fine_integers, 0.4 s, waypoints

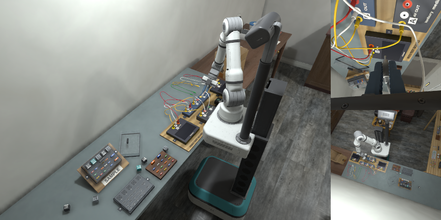R 301 -117 210, 15 64 -75, -98 -1 -19, 9. Base. Camera -178 1125 1279, 40 -61 -68, -85 -52 -4
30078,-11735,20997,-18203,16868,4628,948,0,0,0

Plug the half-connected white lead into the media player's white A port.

27729,-11750,13956,-17437,18161,5980,32,7,1,1
